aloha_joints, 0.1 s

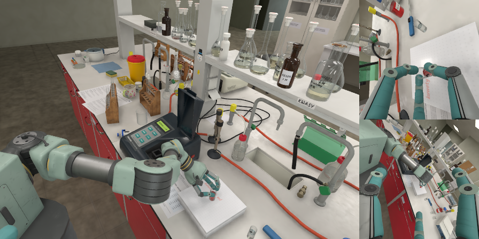R joints 76 38 -8 123 -87 98 -122, 317 -105 1424, -1 95 -30, 98 7 18, 142, tips 0 -82 147, 71 41 147, -71 41 147. L joints 95 -9 117 106 113 97 93, 589 421 1014, 76 -6 -65, -39 -84 -38, 18, tips 0 21 146, 9 -5 141, -17 -10 147. Torso joints 455. Camera 526 -158 1723, -13 82 -56, 98 19 5
[1.650, -0.160, 2.042, 1.857, 1.968, 1.696, 1.631, 0.12, 0.000, 0.021, 0.146, 0.009, -0.005, 0.141, -0.017, -0.010, 0.147, 1.328, 0.659, -0.145, 2.154, -1.512, 1.708, -2.137, 1.00, 0.000, -0.082, 0.147, 0.071, 0.041, 0.147, -0.071, 0.041, 0.147, 0.455]

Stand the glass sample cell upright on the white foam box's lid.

[1.630, -0.159, 2.049, 1.845, 1.993, 1.689, 1.631, 0.02, 0.000, 0.012, 0.143, 0.009, -0.005, 0.141, -0.009, 0.002, 0.141, 1.327, 0.659, -0.145, 2.154, -1.512, 1.708, -2.138, 1.00, 0.000, -0.082, 0.147, 0.071, 0.041, 0.147, -0.071, 0.041, 0.147, 0.455]
